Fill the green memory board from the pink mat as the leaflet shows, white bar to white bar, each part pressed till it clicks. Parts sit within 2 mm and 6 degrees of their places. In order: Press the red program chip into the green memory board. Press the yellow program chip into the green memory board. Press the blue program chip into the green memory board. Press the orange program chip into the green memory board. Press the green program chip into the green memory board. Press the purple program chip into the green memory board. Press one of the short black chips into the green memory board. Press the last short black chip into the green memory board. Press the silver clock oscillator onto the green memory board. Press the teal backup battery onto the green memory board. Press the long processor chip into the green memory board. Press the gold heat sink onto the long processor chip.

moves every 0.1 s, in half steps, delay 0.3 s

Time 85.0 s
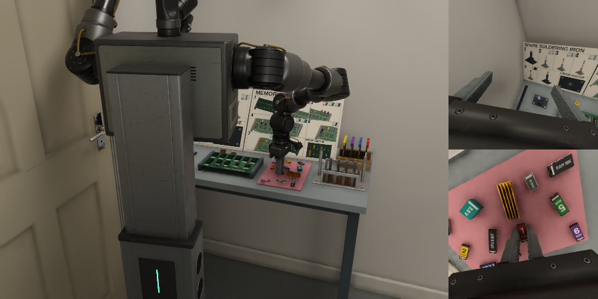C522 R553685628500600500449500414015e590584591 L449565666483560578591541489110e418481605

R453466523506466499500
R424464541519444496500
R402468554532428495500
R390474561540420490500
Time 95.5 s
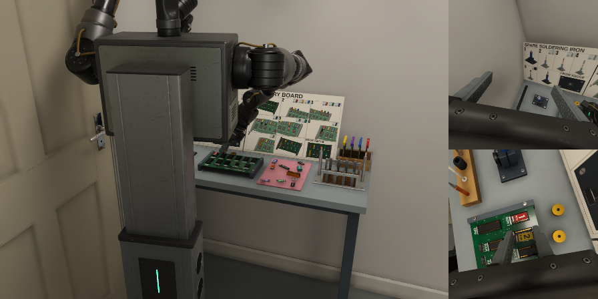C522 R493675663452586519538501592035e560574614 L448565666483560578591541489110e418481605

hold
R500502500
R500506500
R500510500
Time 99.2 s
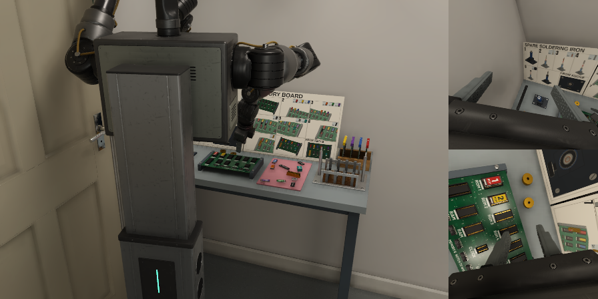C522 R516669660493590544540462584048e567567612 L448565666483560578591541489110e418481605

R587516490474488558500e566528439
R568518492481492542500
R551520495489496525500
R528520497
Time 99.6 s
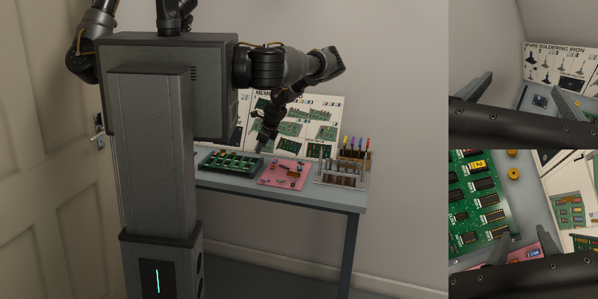C522 R537672658472590533545482588048e587569598 L449565666483560578590541489110e418481605

R515518498499500503500
R504510500
hold
hold
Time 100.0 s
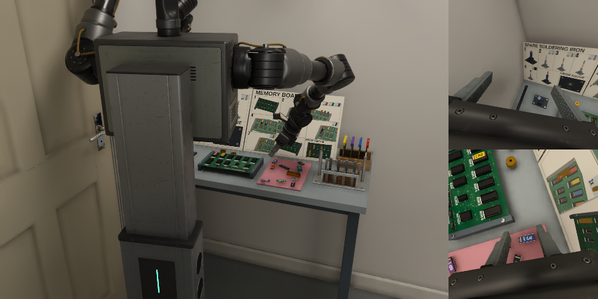C522 R548676656453585523543500590048e592574593 L448565667483560578591541489110e418481605

R500500500
R500502500
R500512500
R500522500
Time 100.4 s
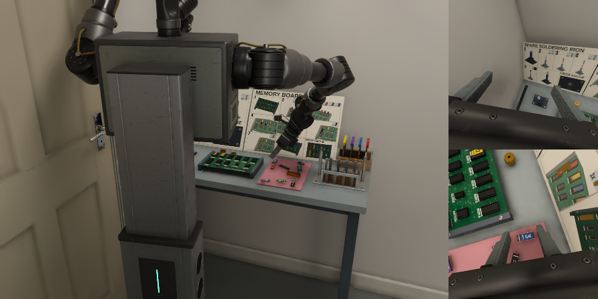C522 R549677656453585523543500590048e591575593 L449565666483560578591541489110e418481605

R500526500
R500524500500502500500
R500518500
R500510500
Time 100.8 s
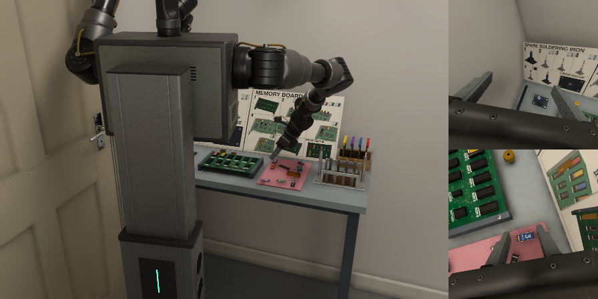C522 R549679656453585523543500590048e590577593 L449565666483560578591541489110e418481605

R500504500
hold
hold
R500500500500500500460
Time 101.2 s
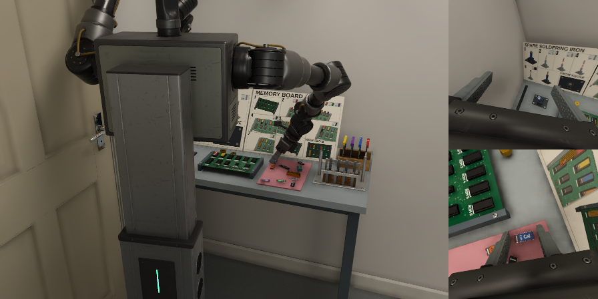C522 R549683657453585523544500590048e589580593 L449565666483560578591541489110e418481605

R500500500500500500460
R500500500500500500460
R499498498500500500460
R499498498500500500490
R500500500500500500490
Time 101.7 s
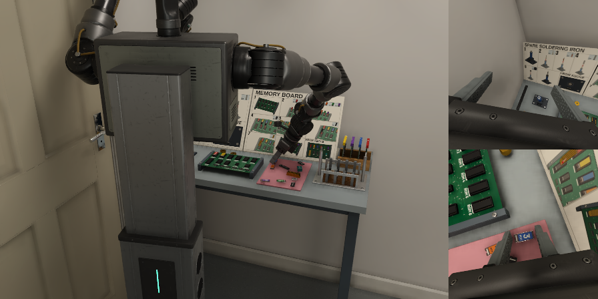C522 R549684656453585523544500590037e589580593 L448565666483560578591541489110e418481605

R500500500500500500490
hold
hold
hold
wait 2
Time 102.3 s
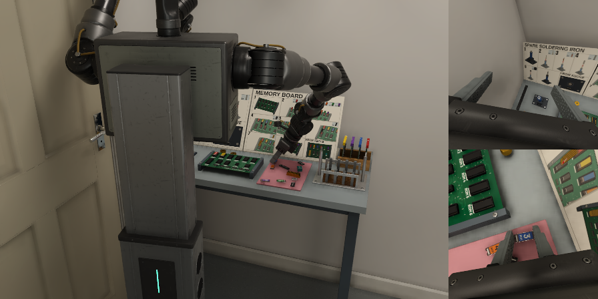C522 R549683656453585523544500590035e589580593 L449565666483560578591541489110e418481605

R498488501
R494476501
R478464502503500493500
R459460501509502483500
R439464504518506464500
R428470504524510446500
R421476505527510440500
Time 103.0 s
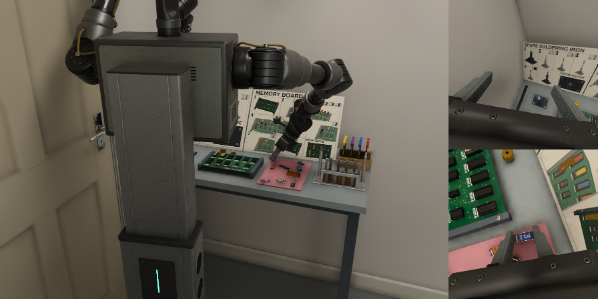C522 R548679657454585524544498590035e590577593 L449565666483560578591541489110e418481605

R418480507527508444500
R420486506516502467500
R424490506500496496500e436496538
R433498505484492524500e483498510
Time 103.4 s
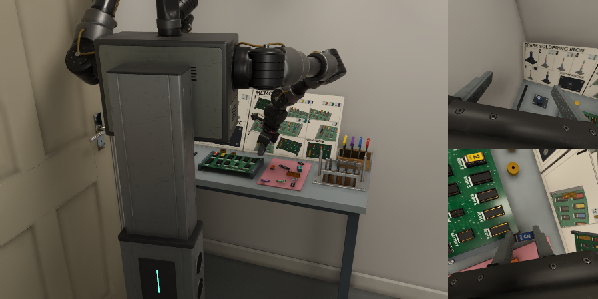C522 R534673657484591539544471585035e583570601 L449565666483560578591541489110e418481605

R437500503476488542500
R439504504472484551500
R442504504475484552500
R445510505481486542500
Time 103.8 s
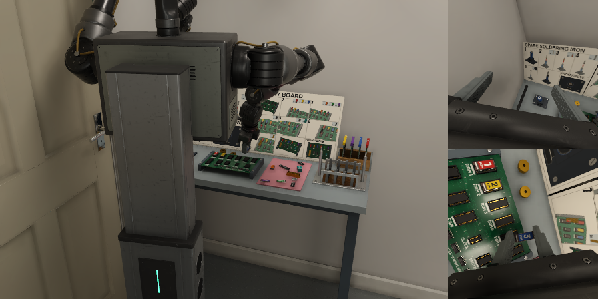C522 R518671659491591541540465585035e570569610 L448565667483560578591541489110e418481606

R446516504486490532500
R462520502491494517500
R481518500
R496510500
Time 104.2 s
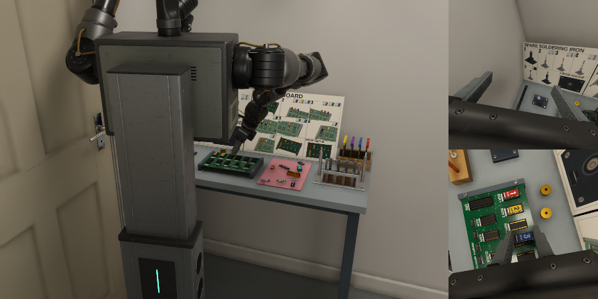C522 R506672659458588523538494592035e572575608 L449565666483560578591541489110e418481605

hold
hold
R500500500
hold
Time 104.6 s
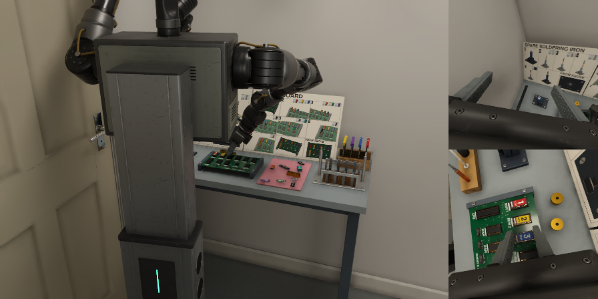C522 R501675660451585518535500593035e569579608 L448565666483560578591541489110e418481605

R500504500
R500508500
R499510498
R500510500
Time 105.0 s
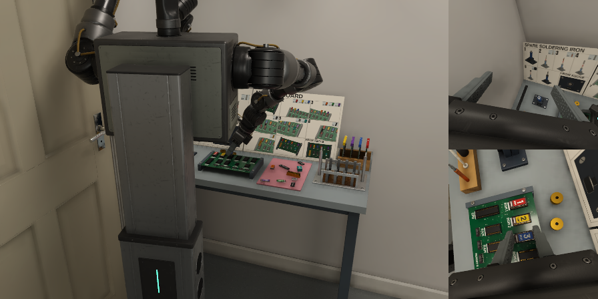C522 R501676660451585519536500593035e569579608 L448565666483560578591541489110e418481605

R500508500
R500508500
R500510500
R500514500
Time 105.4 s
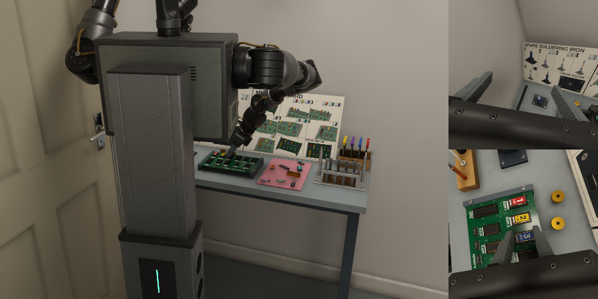C522 R501678660451585519536500593035e568581608 L449565666483560578591541489110e418481605

R500520500500500500500
R502524499
R500524500
R500524500
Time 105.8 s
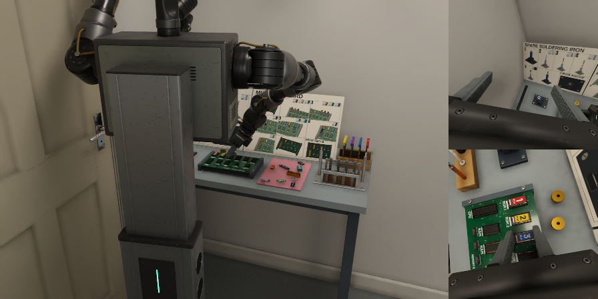C522 R501678660451585519536500593035e568581608 L448564666483560578591541489110e418481605

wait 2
R500514500
R500506500
R500500500
R500498500499500498510
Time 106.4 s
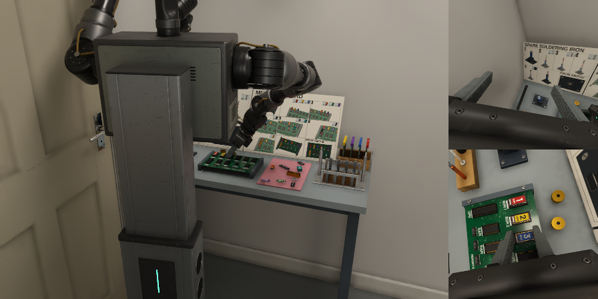C522 R501678660450584519535500594035e568582608 L448564665483560578591541489110e418481606

R500498500500500500509
hold
hold
hold
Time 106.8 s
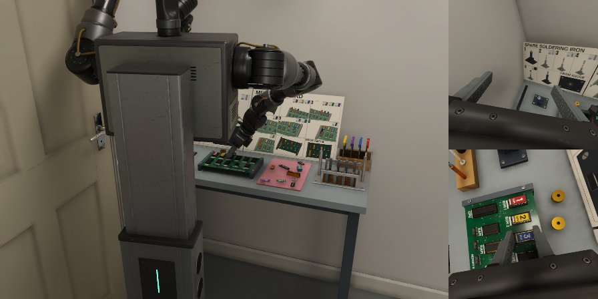C522 R501678660450585519535500594035e568581608 L448565667483560578591541489110e418481605

hold
R502490499
R503478498499504498500
R518468494498518492500
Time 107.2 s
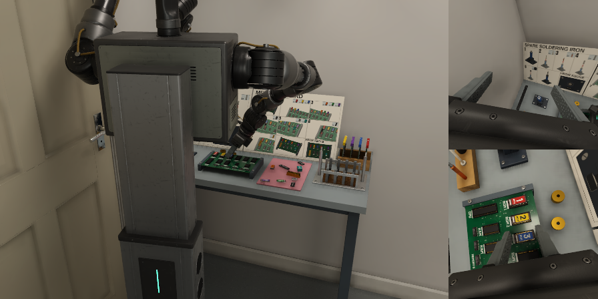C522 R501678660450585519535500594044e568581608 L448565666483560578591541489110e418481605

R534466487497532488484
R555472479499552479500
R569480475504568472500e527470491
R580488471512580470500
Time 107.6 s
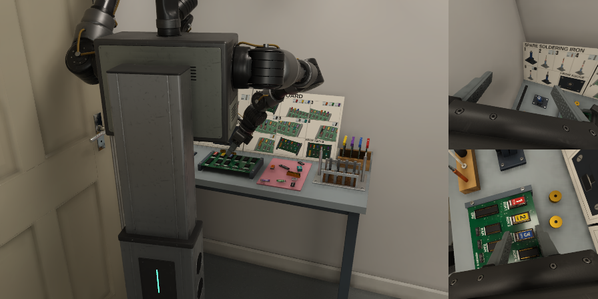C522 R502674659453586521540500592044e571578608 L448565666483560578591541489110e418481605

R588494468518586475500
R596502466516588492500
R601508466511588510500
R599516467504580523500
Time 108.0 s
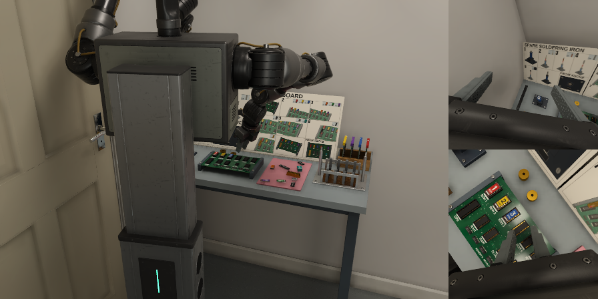C522 R516670654482591538575488565028e577573605 L449565666483560578591541489110e418481605

R585520468502568527500
R570526472504556523500e544518453
R551526481506544515500e529516466
R531524489504528507500e509520480
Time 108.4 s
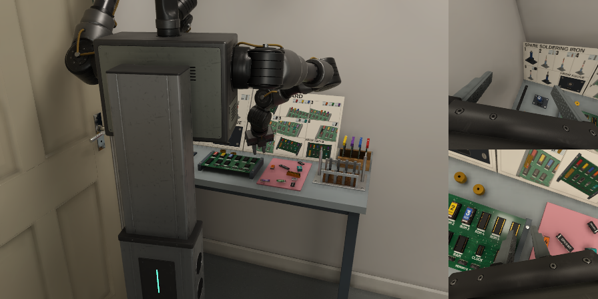C522 R535671648506587548599488511028e585578598 L448565666483560578591541489110e418481605

R514520496503514501500
R504510500
hold
R499500498500500500500
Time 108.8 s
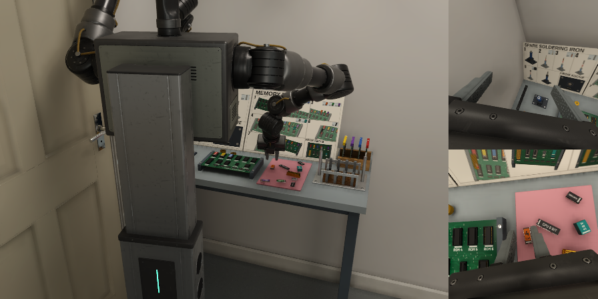C522 R547676643511587548598500478028e592582590 L449565666483560578591541489110e418481606

R499500498
R499502498
R500512500
R500522500500502500500
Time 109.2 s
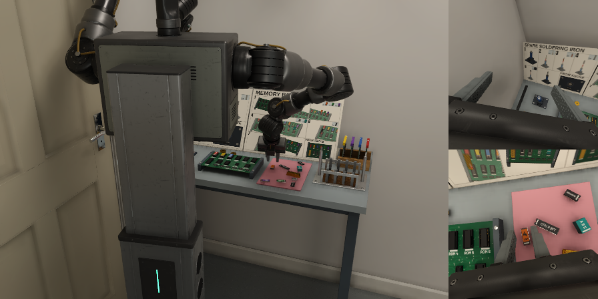C522 R547677643512586549597500476028e591583590 L449565666483560578591541489110e418481606

R500526500
R500522500500502500500
R500518500
R500510500
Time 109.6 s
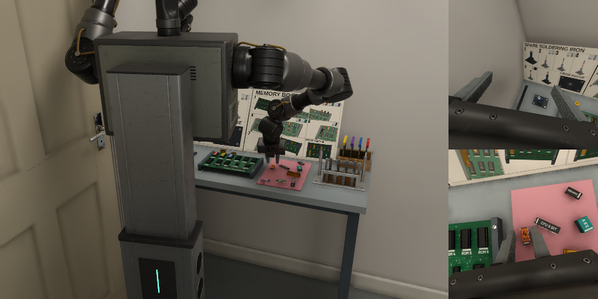C522 R547679643512587549597500476028e591584590 L448565666483560578591541489110e418481606

hold
hold
R500500500500500500472
hold
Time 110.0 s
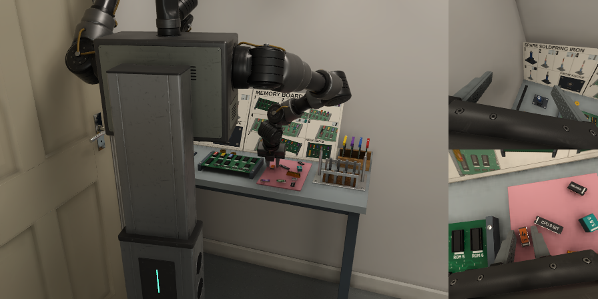C522 R548683643513587548597500475028e590587590 L449565666483560578591541489110e418481606

hold
hold
hold
hold
hold
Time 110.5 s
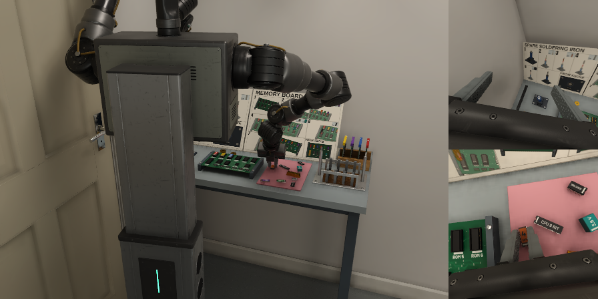C522 R548684643513587548597500475015e590587590 L449565666483560578591541489110e418481606

hold
R498486501
R492472502
R474458511500502504500
R447452520499502510500
R414454535497502518500e459482545
R391464544498504520500e434490558
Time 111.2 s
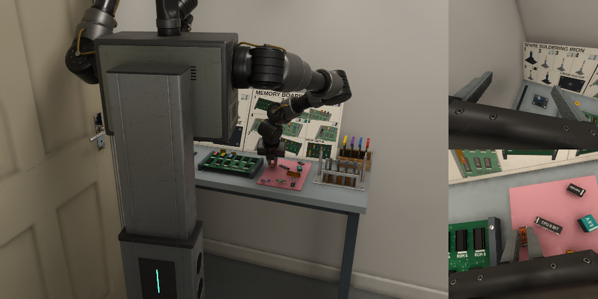C522 R547681643513587549597500475015e590585590 L449565666483560578591541489110e418481606

R388482546498508504500
R398494540501512486500
R416508534502512480500
R437516524502510485500
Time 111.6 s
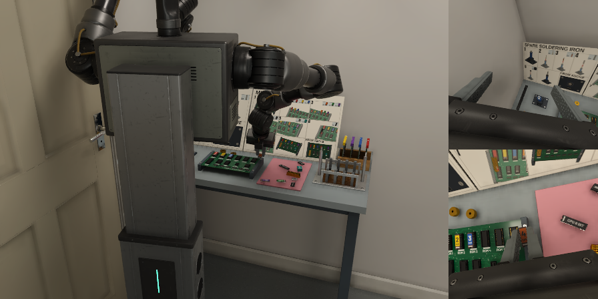C522 R531672650504588547596510473015e583582598 L449565666483560578591541489110e418481605

R464520514
R484518505501502497500
R498514501
hold
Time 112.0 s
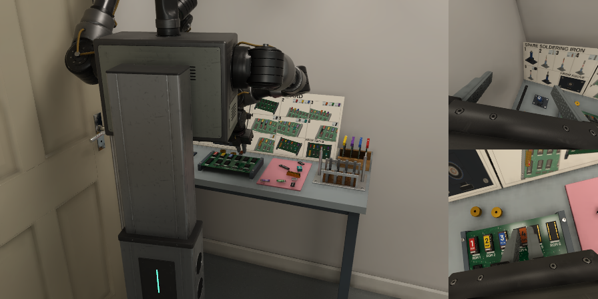C522 R514673657516587547594501465015e558586611 L448565667483560578591541489110e418481605

hold
hold
hold
hold
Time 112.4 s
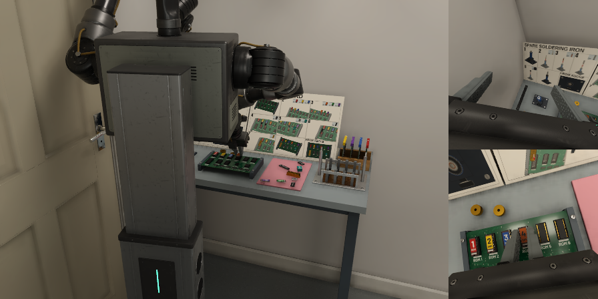C522 R512676658518586547593500465015e554588612 L449565666483560578591541489110e418481605

R500504500
R500508500
R500510500
R500508500
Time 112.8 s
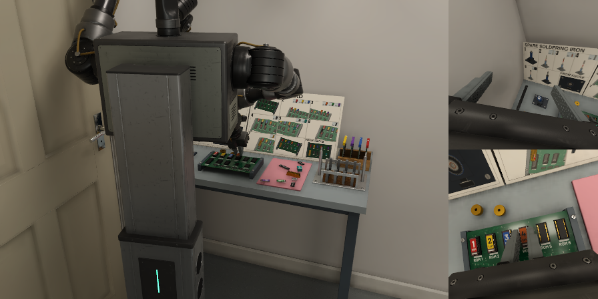C522 R512676658518586547594500465015e554588612 L448565666483560578591541489110e418481605

R500508500
R499508498
R500512500
R500516500
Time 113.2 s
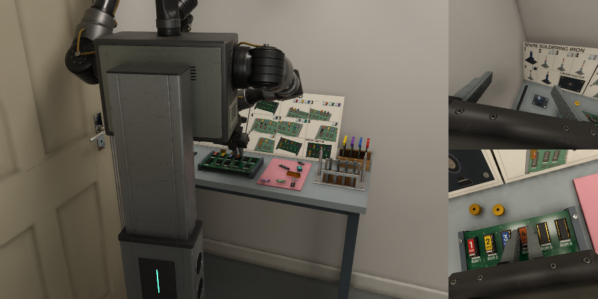C522 R512678658518586547594500465015e554589612 L448565666483560578591541489110e418481605

R500520500
R500524500
R500524500
hold
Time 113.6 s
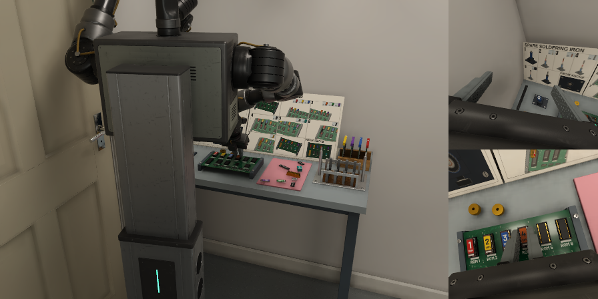C522 R512678658518586548593500465015e554590611 L448564666483560578591541489110e418481606

hold
R500514500
R499506498
R499500498
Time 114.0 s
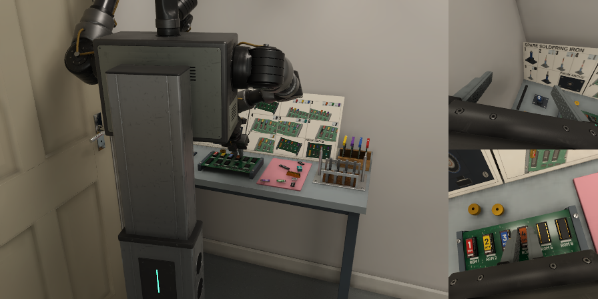C522 R512678658518586548593500465015e553590611 L448564665483560578591541489110e418481606

R499498498498500501510
R499498498498500501509
hold
hold
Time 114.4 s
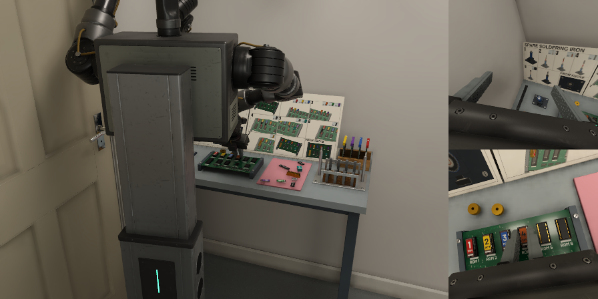C522 R512678658518586547594500465015e554590611 L449565667483560578591541489110e418481605

hold
hold
R500490500
R504478495
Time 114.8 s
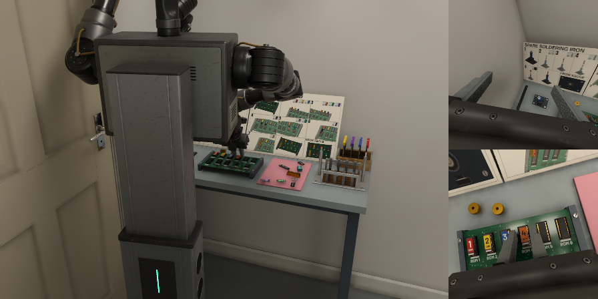C522 R512678657518587547594500465024e554589611 L448565666483560578591541489110e418481605

R515470482498496501500
R530468464495492503525
R551472441499488505500
R567482421502484508500e614482448
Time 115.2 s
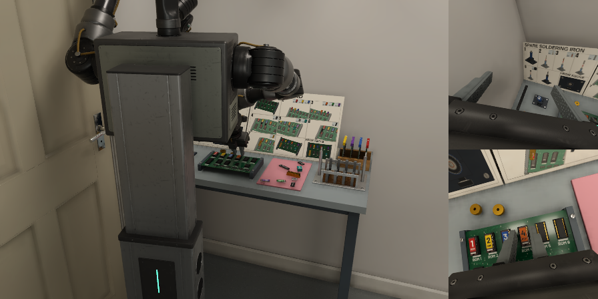C522 R512676657517587547594500465024e554588612 L448565666483560578591541489110e418481605

R579492406502482511500
R582496402494482510500
R587506397475482505500
R584512399456482501500
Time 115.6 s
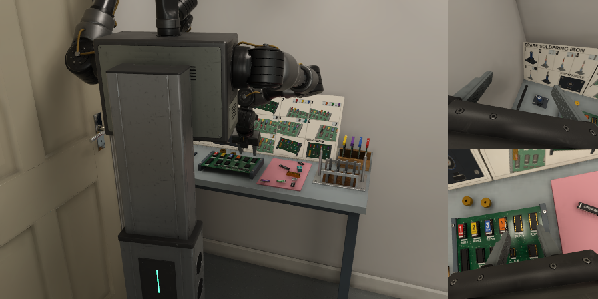C522 R523670644509587548596504474049e571584606 L448565667483560578591541489110e418481606

R578518405443484499500
R570522414442486497500e525468483
R557526431454488497500
R543526451469492500500
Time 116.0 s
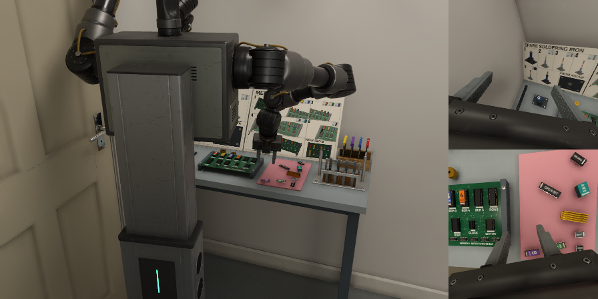C522 R540671623501595530599504485049e593580589 L449565666483560578591541489110e418481606

R528524469482496501500
R514518485
R504512495
hold
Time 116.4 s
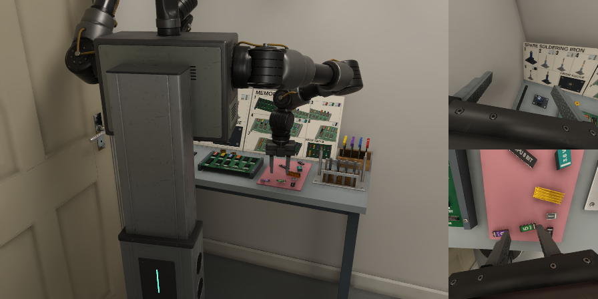C522 R551677610500600502600500492049e598576585 L448565666483560578591541489110e418481606

R498500501500498500500
hold
R500500500500500500500
hold
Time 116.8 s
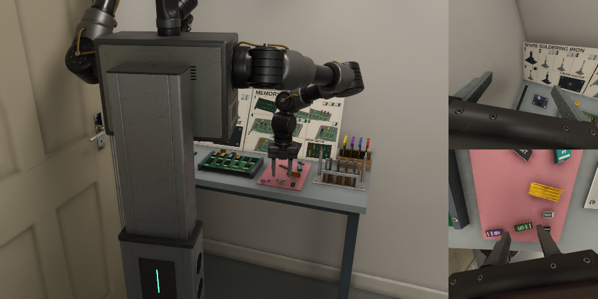C522 R552679609500600500600500493049e598578584 L448565666483560578591541489110e418481606

R500512500500500500500
R500522500500498500500
R502526499
R502524499
